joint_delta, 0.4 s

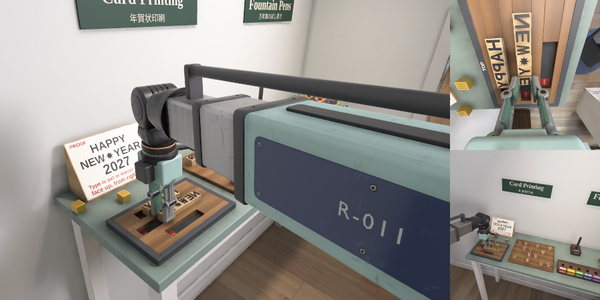R joints 60 83 68 68 0 -83 75, 345 -512 35, 0 0 -100, -71 71 0, 23. Torso joints 665. Base. Camera 294 6 434, -12 -89 -44, -99 11 5

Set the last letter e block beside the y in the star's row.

R502498500500500502498510 B500500500
